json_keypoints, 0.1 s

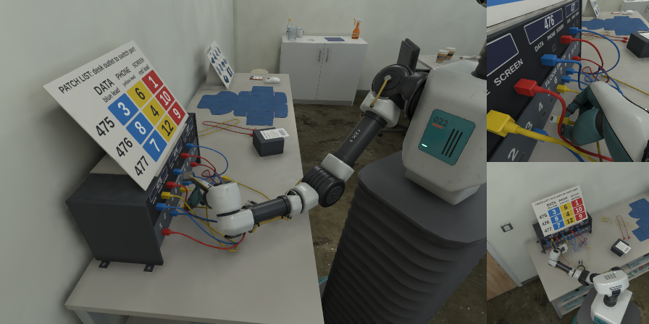R 581 -377 84, 53 -36 -77, -56 -83 0, 3, tips 15 33 124, 16 58 126, 7 45 63, -11 43 56, -22 42 52. Base. Camera 726 240 683, -39 -71 -58, -87 49 0
{"arm": {"points": [516.8, -333.3, 176.3, 587.2, -366.9, 84.4, 574.1, -386.1, 84.3], "thumb": [14.6, 33.2, 124.4], "index": [15.8, 57.5, 125.7], "middle": [6.6, 45.3, 63.4], "ring": [-10.6, 43.3, 56.4], "little": [-22.3, 41.9, 51.5]}, "base": [0.0, 0.0, 0.000]}

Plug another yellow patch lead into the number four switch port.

{"arm": {"points": [520.6, -335.5, 178.5, 589.3, -371.6, 86.4, 577.7, -387.9, 86.4], "thumb": [15.9, 42.9, 121.6], "index": [17.4, 48.6, 122.7], "middle": [6.6, 45.3, 63.6], "ring": [-10.8, 43.5, 55.6], "little": [-21.1, 41.0, 51.5]}}
